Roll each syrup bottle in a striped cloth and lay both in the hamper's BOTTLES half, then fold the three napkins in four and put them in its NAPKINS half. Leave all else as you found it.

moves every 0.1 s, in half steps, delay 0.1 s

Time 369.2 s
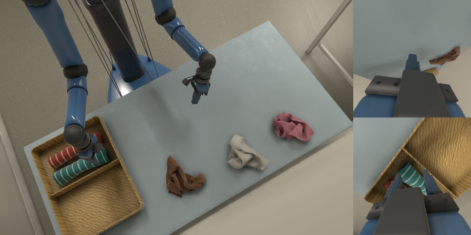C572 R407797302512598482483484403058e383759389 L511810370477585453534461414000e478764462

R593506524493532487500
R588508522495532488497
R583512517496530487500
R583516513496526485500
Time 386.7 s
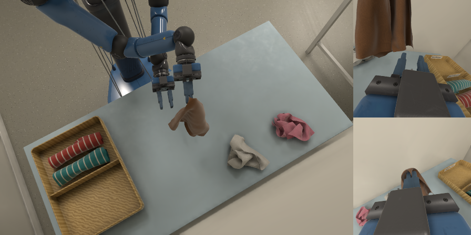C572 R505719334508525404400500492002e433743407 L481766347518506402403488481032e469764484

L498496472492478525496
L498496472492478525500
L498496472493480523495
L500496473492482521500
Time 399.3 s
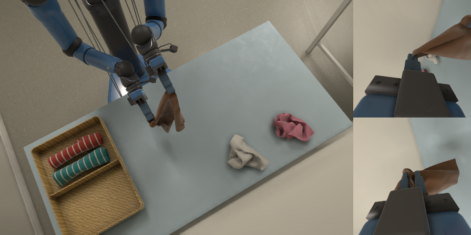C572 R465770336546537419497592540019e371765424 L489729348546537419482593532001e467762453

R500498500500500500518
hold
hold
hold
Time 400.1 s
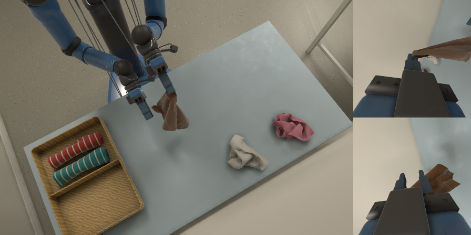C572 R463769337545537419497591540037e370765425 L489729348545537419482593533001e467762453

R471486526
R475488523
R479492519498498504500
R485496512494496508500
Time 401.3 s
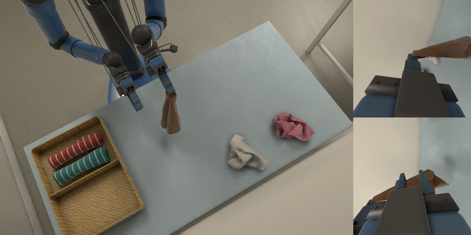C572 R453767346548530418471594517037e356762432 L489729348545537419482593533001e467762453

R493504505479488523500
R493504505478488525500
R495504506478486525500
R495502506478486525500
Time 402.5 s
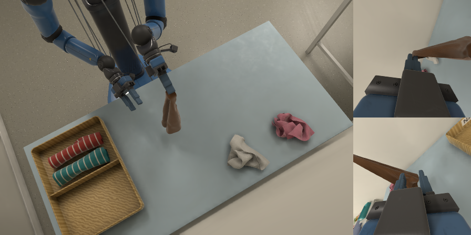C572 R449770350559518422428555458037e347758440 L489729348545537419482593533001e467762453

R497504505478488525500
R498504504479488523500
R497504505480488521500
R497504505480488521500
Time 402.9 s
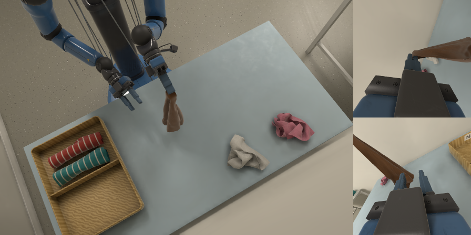C572 R449771351563517424424536445037e347758441 L489729348546537419482593533001e467762453

R498504504483488521500
R498504504484490519500
R498502504484492519500
R498502504485492517500
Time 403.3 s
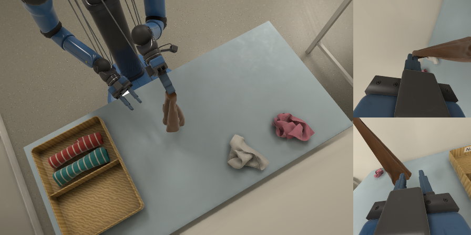C572 R448772352566517427425516436037e347757444 L489729348546537419482593533001e467762453

R498502504486492515500
R499502502487492513500
R499500502491494509500
hold
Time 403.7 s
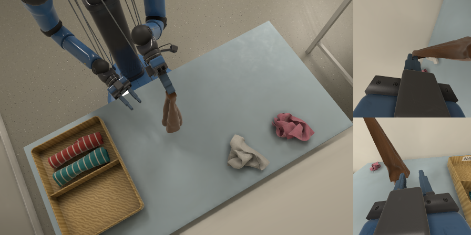C572 R448772352569517429428501430037e347757445 L489729348546537419482593533001e467762453

R500498500499500502500
hold
R500500500
hold
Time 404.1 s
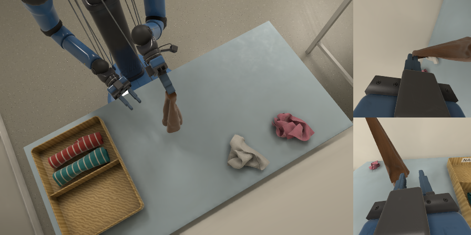C572 R448772352569517429428500430037e347757446 L489729348546537419482593533001e467762453

hold
hold
hold
hold
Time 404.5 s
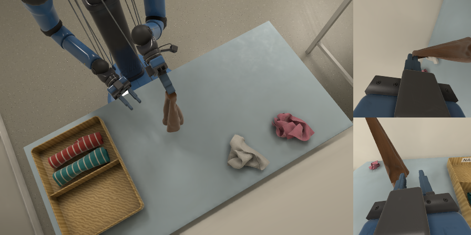C572 R448772352569517429428500430037e347757446 L489729348545537419482593533001e467762453

hold
hold
hold
hold
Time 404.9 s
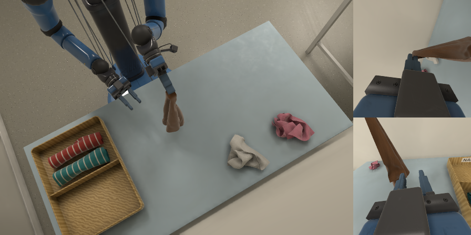C572 R448772352569517429428500430037e347757446 L489729348545537419482593533001e467762453

hold
hold
hold
hold
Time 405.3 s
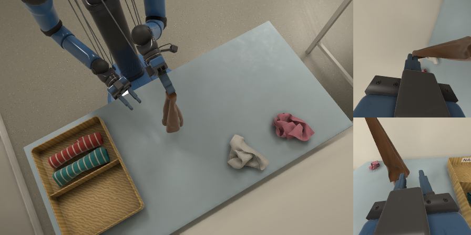C572 R448772352569517429428500430037e347757446 L489729348545537419482593533001e467762453

hold
hold
hold
hold
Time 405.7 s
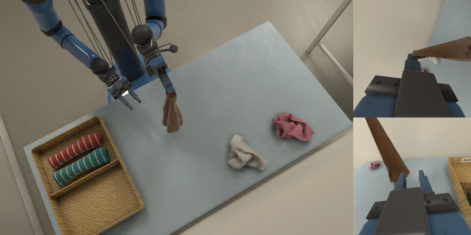C572 R448772352569517429428500430037e347757446 L489729348545537419482593533001e467762453

hold
hold
hold
R504502502499500502500 L501500498500494500500
R507506504498502504500 L502500496500488500500
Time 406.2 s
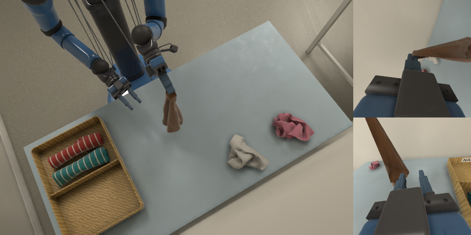C572 R448772352569517429428500430037e347757446 L489729348545537419482593533001e467762453

R510510503497502505500 L504498493500486500500
R513510502496502504500 L503498490500484500500
R516512504495502506500 L503500490500480500500
R518514505495504506500 L503498490500478500500
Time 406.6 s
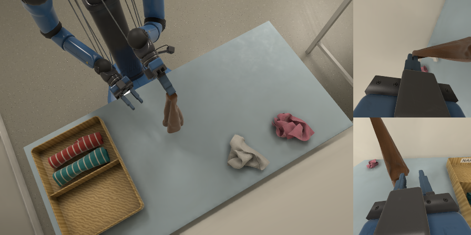C572 R450774353567517428428496431037e346757443 L490729347554537424479593531001e466761449

R518514505495504506500 L503500490500478500500
R520514505495504506500 L503500490500478500500
R520514505495502506500 L503498490500478500500
R519514503495502506500 L503498490500480500500
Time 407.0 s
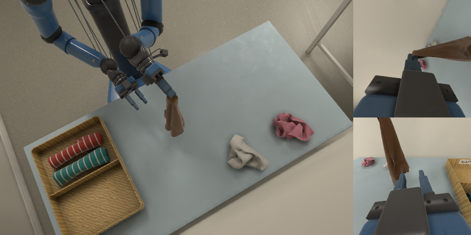C572 R454777354564518425426489434037e347759437 L490729344566537434474593527001e463759442

R521514499495504506500 L503500490498480499500
R521514497495504506500 L504500491498480499500
R525516495495502506500 L505498489500478500500
R527516491494502508500 L504498488500478500500
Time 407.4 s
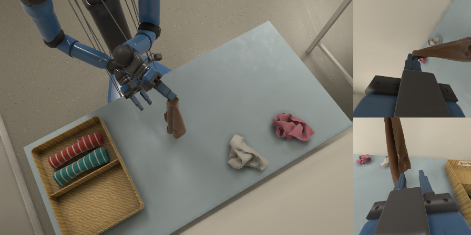C572 R458780354562517423425483436037e351761433 L491729342575536445471593522001e461756436

R527516491494504508500 L501500489500478500500
R527518491495504506500 L503500490500480500500
R527516491496502504500 L503500490500480500500
R524512492496502504500 L502500492499482502500
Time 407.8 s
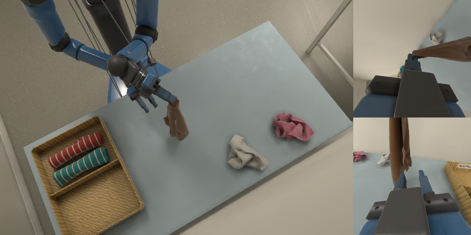C572 R464784352559517421424476439037e357763429 L492729340583537459467593517001e458752428

R517510493497504505500 L501498494499484502500
R513508496497502505500 L501498498500488500500
L500498500500492500500
hold
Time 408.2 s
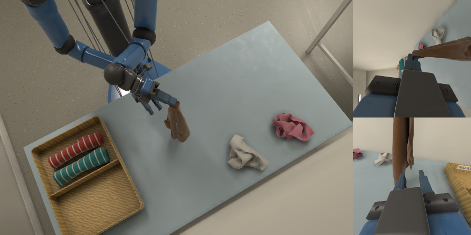C572 R469787350557516419424472441037e362764426 L492729338588537469465593512001e457748423

R500500500 L500498500
hold
hold
hold
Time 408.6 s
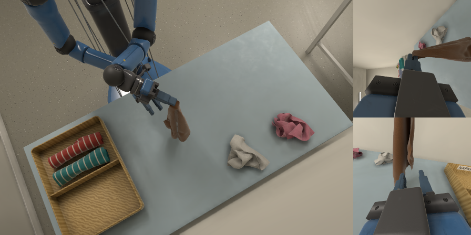C572 R469787350557516419424471441037e362764426 L492729338588537470465593512001e457748422

hold
hold
hold
hold
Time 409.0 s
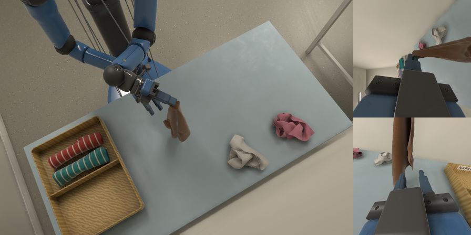C572 R469787350557517419424471441037e362764426 L492729338588537470465593512001e457748422

hold
hold
hold
hold
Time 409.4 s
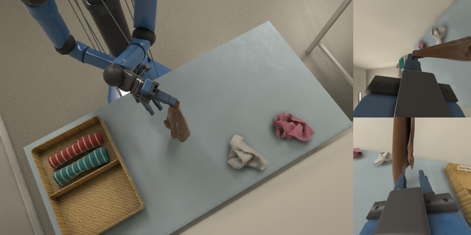C572 R469787350557517419424471441037e362764426 L492729338588537470465593512001e457748422

hold
hold
hold
hold
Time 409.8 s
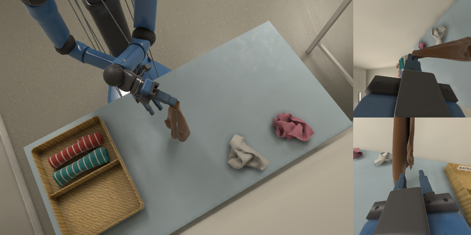C572 R469787350557517419424471441037e362764426 L492729338588537470465593512001e457748422

hold
hold
hold
hold
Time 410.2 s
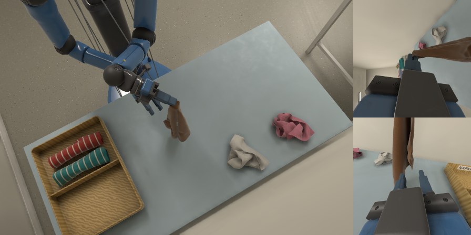C572 R469787350557517419424471441037e362764426 L492729338588537470465593512001e457748422

hold
R505500494
R512502486
R516504477
R522506471
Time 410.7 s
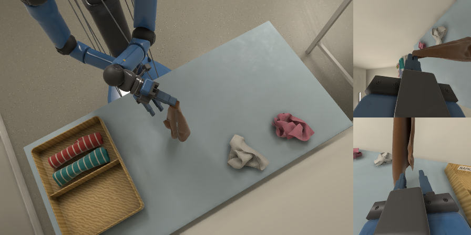C572 R470787349557516419424471441037e364764426 L492729338588537470465593512001e457748422

R525508468
R526506466
R525506468
R522506471
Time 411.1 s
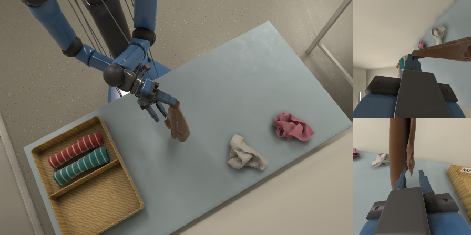C572 R476789342557516419424471441037e371765423 L492729338588537470465593512001e457748422

R519504476
R513502482
hold
R501500498
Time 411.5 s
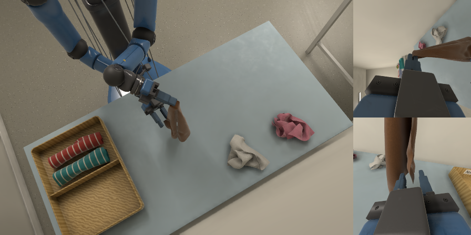C572 R480790336557516419424471441037e377765420 L492729338588537470465593512001e457748422

R500500500500500500488
hold
hold
hold
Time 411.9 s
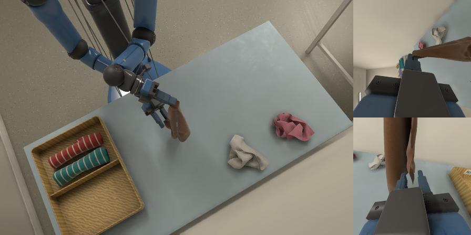C572 R480790336557517419424471441025e377765420 L492729338588537470465593512001e457748422

R500498500500500500488
hold
hold
hold
R499500502500500500488
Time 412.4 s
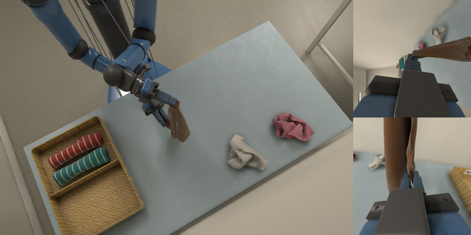C572 R480790336557517419424471441013e377765420 L492729338588537470465593512001e457748422

hold
hold
hold
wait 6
R496496503496498507500 L505504507502506501500
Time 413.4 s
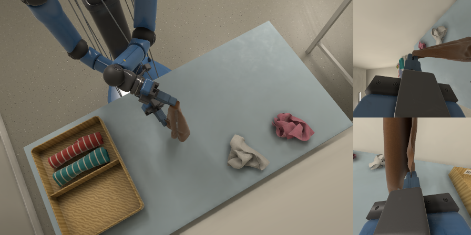C572 R480790336557517419424471441002e377765420 L492729338588537470465593512001e457748422

R493494505495496515500 L509506513503512504500
R488490510495494520500 L513508522503516504500
R485486512495492522500 L516510530503518504500
R482484513494492526500 L519512534504520504500
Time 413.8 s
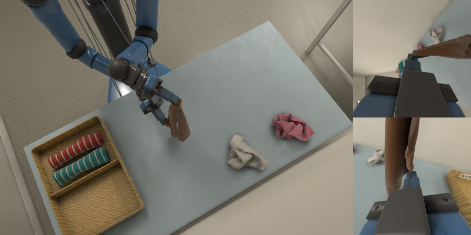C572 R478788337557521421431461440002e375765421 L495730341584540463464592517001e459751427

R480482512493492528500 L520512537504522504500
R479484510493492528500 L520514537504522504500
R479482510493490528500 L518514536504520504500
R477478511492490529500 L516514535504518504500
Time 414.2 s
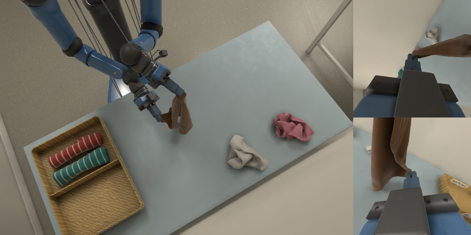C572 R473784340558530424446443437002e370765425 L499734350574545450465590527001e464758441

R473474509492490529500 L515516537504518504500
R469472509491490531500 L512518538504518504500
R467470508490490533500 L512520539504518504500
R467468508490490533500 L511520541504518504500
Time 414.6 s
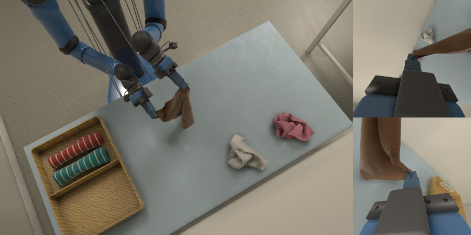C572 R466778342556538426466429438002e366764427 L502738359565549441466587535001e468762452

R467468508493490532500 L512520539504518504500
R469466509493490532500 L510520538504518504500
R472466511491490531500 L506522537503516504500
R473464513492490529500 L503524535503514504500
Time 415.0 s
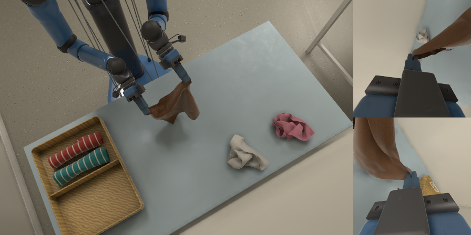C572 R460772344552546428487421441002e365764428 L504742366556552435468585541001e470764462

R475460514493492528500 L501526534503512504500
R476458517493492528500 L500528536503512504500
R476456517494492526500 L498530535503512504500
R478458516494492526500 L497530532503512504500
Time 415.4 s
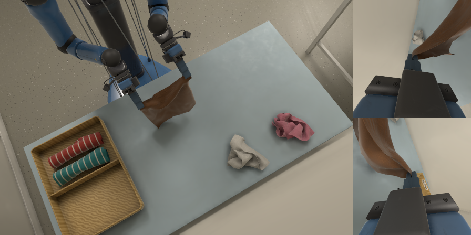C572 R455763347546552428508417445002e365764428 L504748374548555431470584546001e469765475

R481462515495492524500 L499528529504510502500
R483468512494494521500 L500522522502508501500
R487476509495494518500 L499516515501508503500
R494488504 L498508508
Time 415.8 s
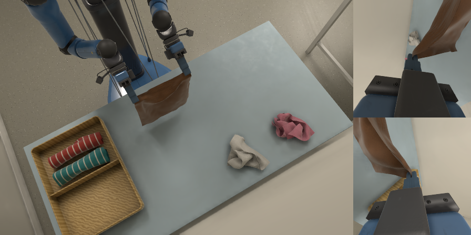C572 R450755351541556428526417450002e367764426 L504753380541557429472582549001e467764486

hold
R500500500 L500500500
hold
hold
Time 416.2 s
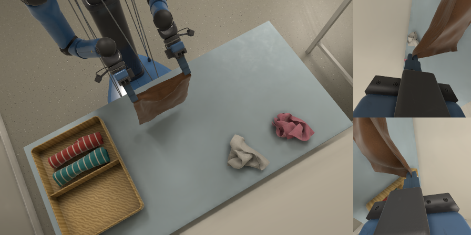C572 R450754351541557429528418450002e368764425 L504754380540557428472582550001e467764488

hold
hold
hold
hold
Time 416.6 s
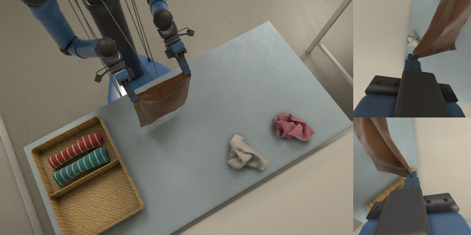C572 R450754351541557429528418450002e368764426 L504754380540557428472582550001e467764488

hold
hold
hold
hold
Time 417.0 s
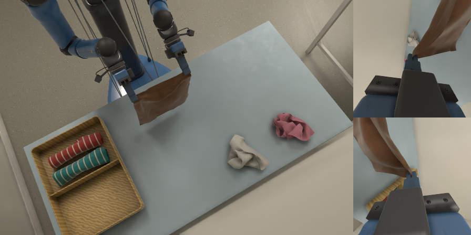C572 R450754351541557429528418450002e368764426 L504754380540557428472582550001e467764488

hold
hold
hold
hold
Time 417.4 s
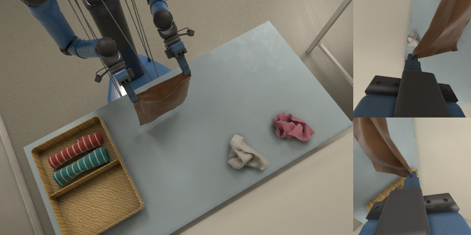C572 R450754351541557429528418450002e368764426 L504754380540557428472582550001e467764488

hold
hold
hold
hold
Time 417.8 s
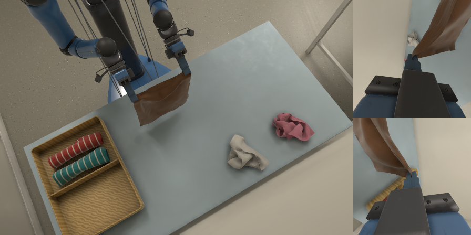C572 R450754351541557429528418450002e368764426 L504754380540557428472582550001e467764488

hold
hold
hold
hold
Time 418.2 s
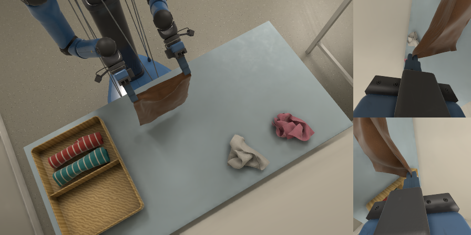C572 R450754351541557429528418450002e368764426 L504754380540557428472582550001e467764488

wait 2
R499506497 L502506501
R497512496501500503500 L505512503
R497518496 L510518503503500499500
R497522496 L510524503
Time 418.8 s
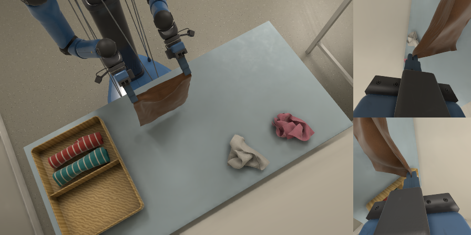C572 R450756350540558429528418450002e367764426 L504755381540557428472582550001e466764489

R497526496502500501500 L510526503502500501500
R500526496 L509526500
R506528487502500501500 L510528489502500501500
R512530477502500501500 L513530479504500502500
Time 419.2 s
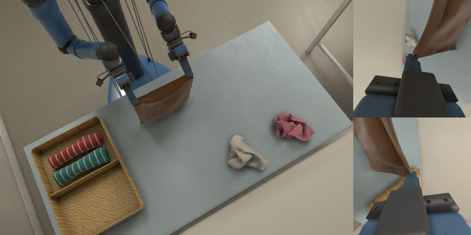C572 R449761349540558429529419449002e366764427 L506761381540558429472581551001e465763491

R516532468504500502500 L518532469504500502500
R521534463 L521534463504500502500
R522532462502500501500 L522534462
R521532463504500502500 L522532462502500501500
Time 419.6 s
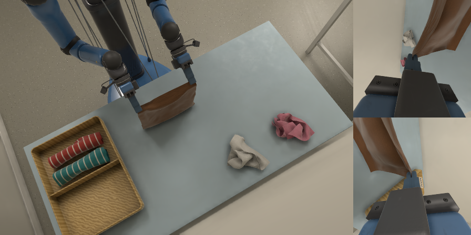C572 R454769342539560430530420447002e371765425 L511769374539560431471580553001e466764484

R520530465 L520530465504500502500
R519530467502500501500 L519530467
R519530467502500501500 L519530467502500501500
R520530465 L519530467502500501500
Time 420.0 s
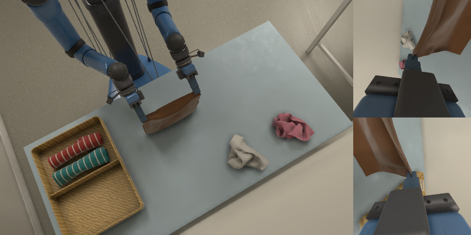C572 R458776334538562432530422446002e376765420 L515776366539562432470578554001e469765477

R518530464502500501500 L520530465502500501500
R519528467 L518530464502500501500
R519528467504500502500 L517528466
R519528467 L519528467502500501500
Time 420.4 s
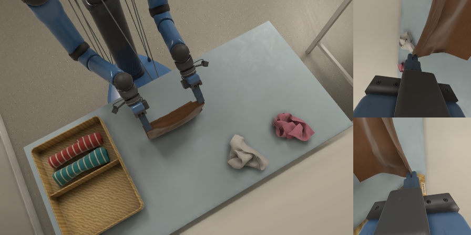C572 R462782327538563432531422445002e380765417 L519782359538563433470577555001e470765471

R519530467 L519528467504500502500
R520530465501498503500 L520528465
R520530461 L522530462502500501500
R520530461504500502500 L522530462502500501500
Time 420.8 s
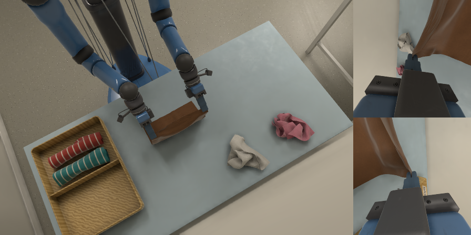C572 R467790318537565433532424444002e387763410 L524789350538565434469576557001e474764461

R520528465 L520528465504500502500
R518524469502500501500 L518526469
R515520474502500501500 L513520473
R512514481 L510514480502500501500
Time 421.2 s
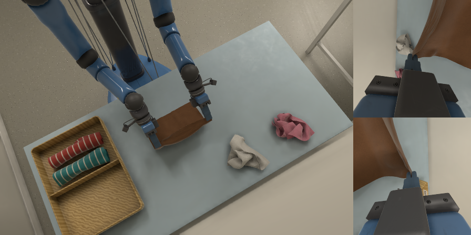C572 R471795311537566435533425443002e392762405 L528795343537566435468575558001e477763455

R504508491 L504506491
hold
L499500502
hold
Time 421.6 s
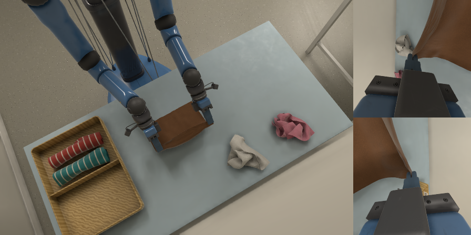C572 R472798308537566435533425442002e394761403 L529797340537567435468574559001e478762452

hold
hold
R490502511 L492502512
R480506521 L484506523
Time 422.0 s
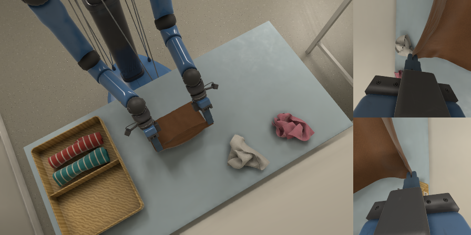C572 R471798309537567435533425442002e393762404 L529797341537567435468574559001e478762453

R472510533 L476510535
R466512541 L469512543
R465514543 L469514545
R469516540 L472516542
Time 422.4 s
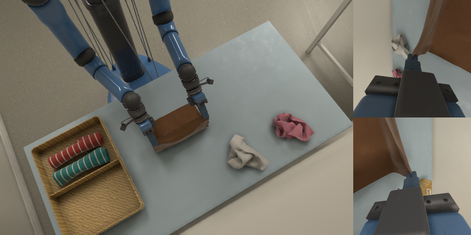C572 R465800316537566435533425442002e388763409 L524800348537567435468574558001e475764460

R476518535502500501500 L478518536
R482518531 L481518533
R485520530502500501500 L483520529502500501500
R482520531502500501500 L483520529
